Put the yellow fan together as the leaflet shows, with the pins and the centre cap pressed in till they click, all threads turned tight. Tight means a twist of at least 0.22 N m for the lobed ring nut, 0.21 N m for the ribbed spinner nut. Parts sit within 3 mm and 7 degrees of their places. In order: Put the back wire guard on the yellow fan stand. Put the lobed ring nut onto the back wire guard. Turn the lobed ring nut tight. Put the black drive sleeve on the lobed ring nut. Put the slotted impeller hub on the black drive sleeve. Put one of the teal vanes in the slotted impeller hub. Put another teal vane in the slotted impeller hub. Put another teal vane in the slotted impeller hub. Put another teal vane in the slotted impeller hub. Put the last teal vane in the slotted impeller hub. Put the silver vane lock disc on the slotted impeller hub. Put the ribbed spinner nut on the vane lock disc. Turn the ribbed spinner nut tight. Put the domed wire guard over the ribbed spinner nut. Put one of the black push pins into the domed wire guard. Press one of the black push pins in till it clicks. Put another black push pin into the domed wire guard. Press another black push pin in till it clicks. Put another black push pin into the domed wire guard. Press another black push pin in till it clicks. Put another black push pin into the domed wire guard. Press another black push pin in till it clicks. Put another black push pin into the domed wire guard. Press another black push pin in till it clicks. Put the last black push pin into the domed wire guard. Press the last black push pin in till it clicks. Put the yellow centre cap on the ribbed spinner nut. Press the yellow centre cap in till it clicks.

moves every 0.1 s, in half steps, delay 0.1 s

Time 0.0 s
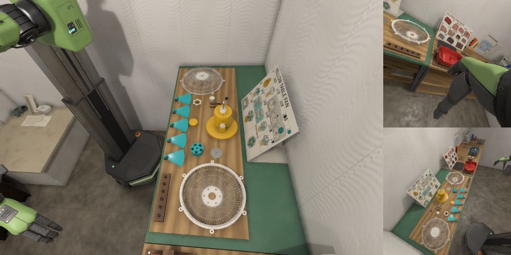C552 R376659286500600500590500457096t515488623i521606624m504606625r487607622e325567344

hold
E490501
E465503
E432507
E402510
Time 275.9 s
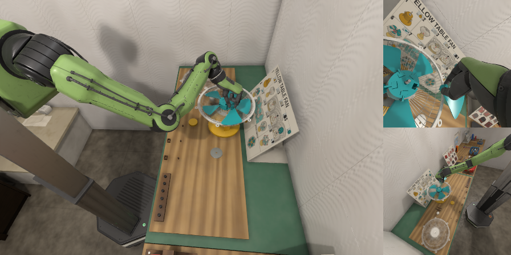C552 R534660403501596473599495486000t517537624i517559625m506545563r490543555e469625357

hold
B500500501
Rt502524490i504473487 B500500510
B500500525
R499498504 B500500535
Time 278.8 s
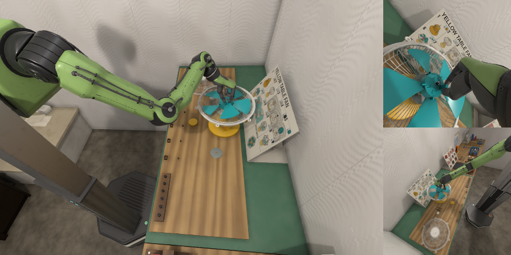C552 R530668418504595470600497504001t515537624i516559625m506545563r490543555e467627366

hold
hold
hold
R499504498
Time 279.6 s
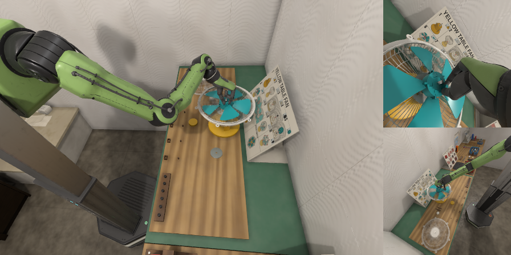C552 R530670418503596471600498505001t515537624i516559625m506545563r490543555e466628366

R500502500
hold
hold
Rt502523490i505474488
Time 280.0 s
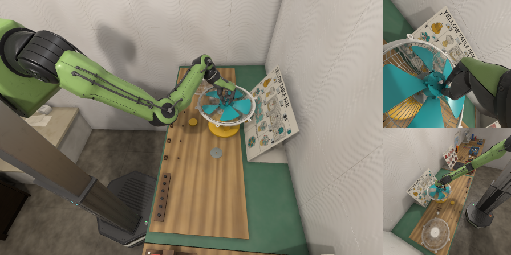C552 R530671418503596471600498505001t515537624i516559625m506545563r490543555e466628366

Rt501511496i502487495
Rt500499500i500501500
Rt500499500i500502500
Rt500498500i500503500
Rt500497500i500503500
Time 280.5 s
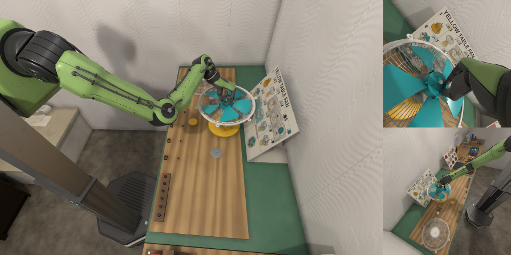C552 R530671418503596471600498505004t515535624i516561625m506545563r490543555e466628366

Rt500492500i500506500m500499503r500499503
Rm500500504r500499505
Ri499503500m500499508r500499506
Rm500499507r500499506
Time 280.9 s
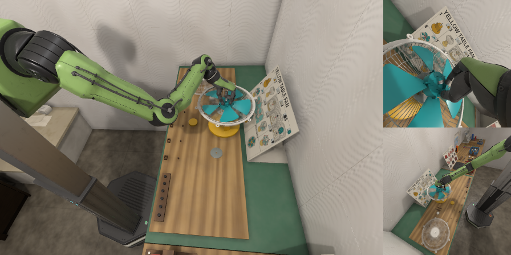C552 R530671418503596471600498505010t515530624i516566625m506544564r490542557e466628366

Rm500499506r500499505
R498492501502502499500r500499504
R498478501502504499500m500500502
R498474501503512500500m500500502
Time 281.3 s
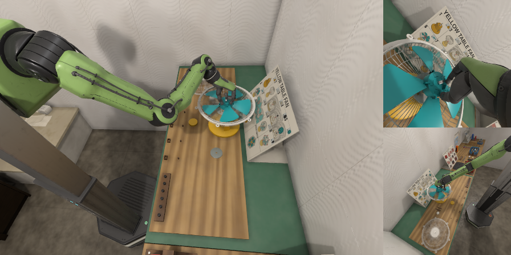C552 R530670418503596471600498504014t515526624i515568625m506543572r490541564e466628366

R497482503505522503500r500500501
R497494503508530506500
R498498504508534506500
R498498504508536506500
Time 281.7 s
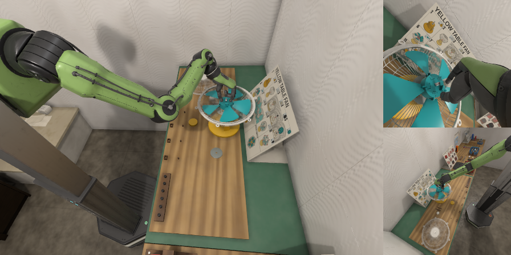C552 R530667418499597474600499493014t515526624i515568625m506543574r490540566e467626370

R495498504508536506500
R497498503507534505500
R497498503507534505500
R497498503505536503500
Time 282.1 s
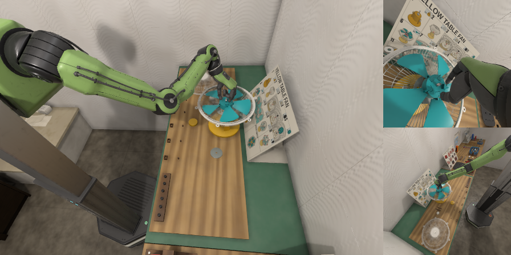C552 R529667420488598482593505464014t515526624i515568625m506543574r490540566e468624377

R497498503505536503500
R498498501505534503500
R498498501503534503500
R498500501503532503500
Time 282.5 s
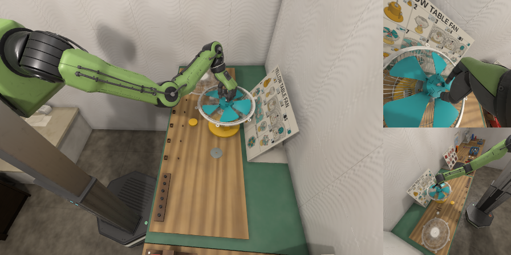C552 R528666421481598491580510441014t515526624i515568625m506543574r490540566e469621383

R497504500503526500500
R497510500502516499500
R499518498
R500520497
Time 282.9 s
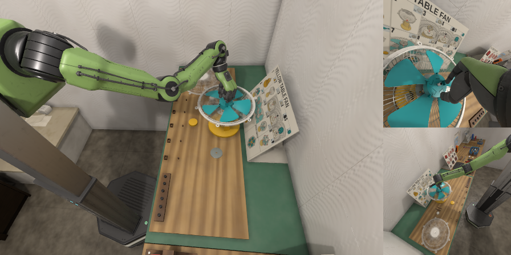C552 R528667421479598496568512428014t515526624i515568625m506543574r490540566e469619387

R503518497502498499500
R508510501502496496500
R514506504505496493500
R516496507505498493500i500501501
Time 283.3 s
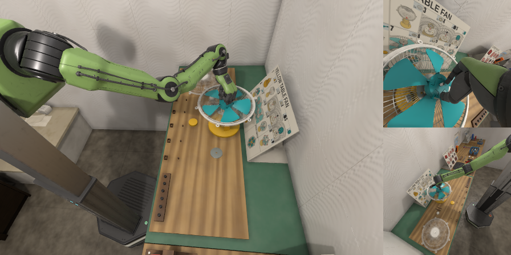C552 R529670421480598497568512428014t515526624i515567625m506543574r490540566e469620387

R514484507i500502501
R508470506502502499500
R504462505500504500500
R501470502i500499500
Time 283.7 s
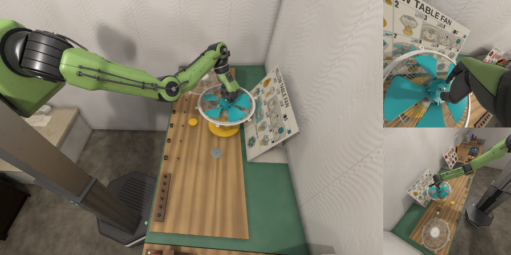C552 R531667422483599499569511428015t515526624i515569626m506543574r490540566e470619387

R499486498
hold
hold
hold
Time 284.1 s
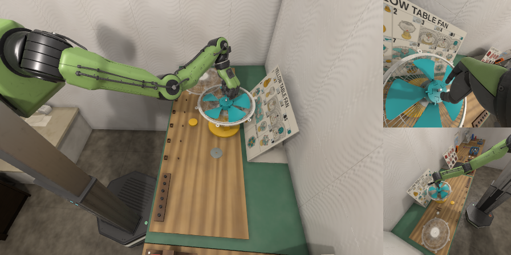C552 R531663422483599499568511428014t515526624i515568626m506543574r490540566e470618387

Rt500498501i500502500
Rt500489502i499512501
Rt500476502i499526501
Rt500468499i500533498
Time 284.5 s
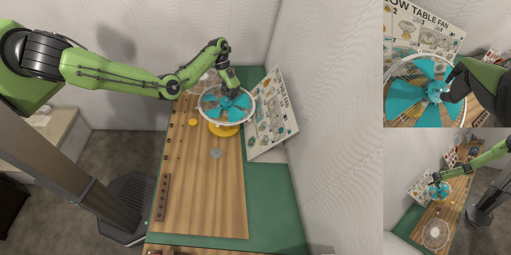C552 R531664422483599499568511428019t515523625i515571626m506543574r490540566e470618387

Rt500472497i501526496
hold
hold
Ri500501500
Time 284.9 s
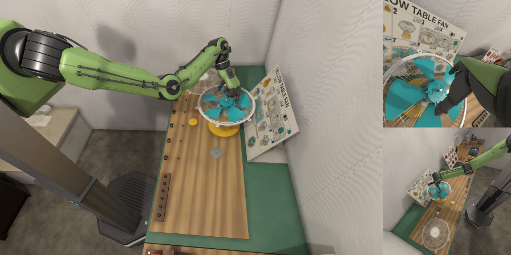C552 R531664422483599499568511428066t515492624i515603624m506543574r490540566e470618387

hold
R500496500t500510501i500487502
R501486502500502503500t500515501i500488502
R501474502500504503500t500515498i500489501
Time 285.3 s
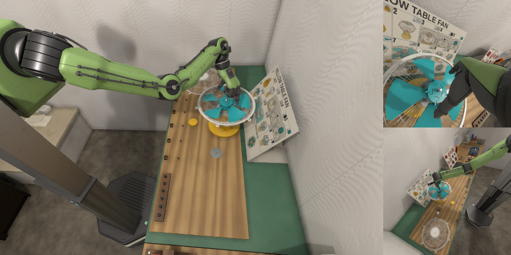C552 R531664422483599499568511428071t515488623i515606624m506543574r490540566e470618387

R500462500500506503500t500511494i500490494
R497458500t501506500i500492500m500500499r500500499
R500466500500504500500t500498502i500499499m500501500r500499500
R500478500t500500499i500500496r500499500
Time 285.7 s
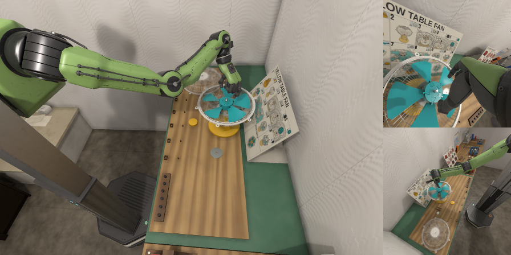C552 R531656422481598500565512425043t515507621i515586623m506543574r490540566e472615388

Rt500506500i500494499r499500500
Rt500499500i500501499r500501500
R500500500t500500497i500501498
Rt500506498i500495499m500499499
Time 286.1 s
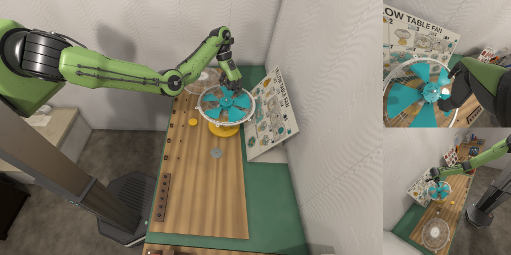C552 R531654422481598500565512425040t515509623i515584622m506544574r490540566e473614388

Rt500499498i500501498m500499500 B500500498
Rt499499498i500501499 B500500488
Rt498497497 B500500472
R502500496t498499498i500501499 B500500454
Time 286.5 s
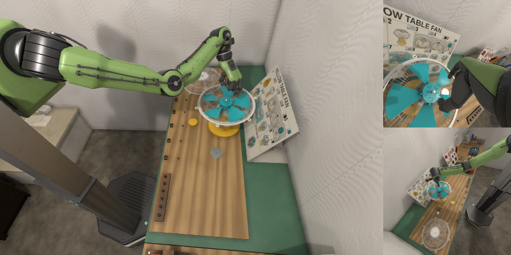C552 R532654421481598500564512424041t515508620i515585620m506543574r490541566e473614387

Rt501499499 B500500442
B500500434
Rt501500500 B500500432
R499498502 B500500435
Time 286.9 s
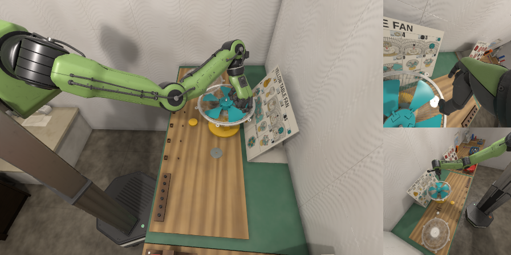C552 R539654396482598502553512416042t514508618i515586619m506543574r490541566e476614368

B500500444
B500500457
B500500474
R498500503
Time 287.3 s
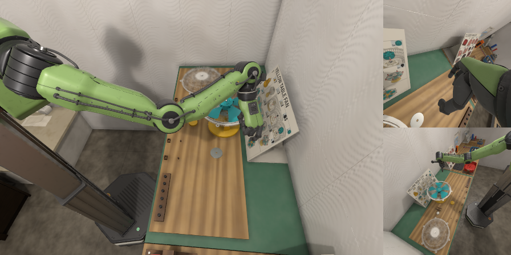C552 R542653360482598506536512407042t515508618i515586619m506543574r490541566e475614349

R497500505
R497500505
hold
hold
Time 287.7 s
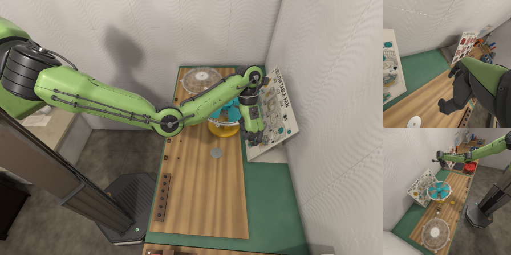C552 R542654358483598507534512407042t515508618i515586619m506543574r490541566e475614347

hold
R497508501500494500500
R494518506498488499500
R491532511498478499500
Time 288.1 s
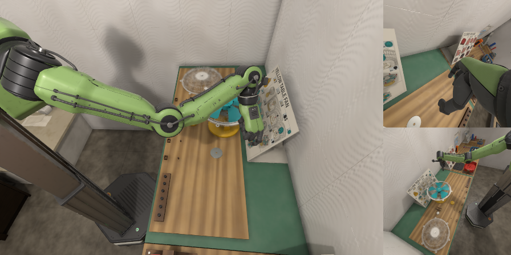C552 R541654358482598506536512407042t515508618i515586619m506543574r490541566e474614347

R489542512497472498500
R486548513497468498500
R485550514497468498500
R485550514498466496500
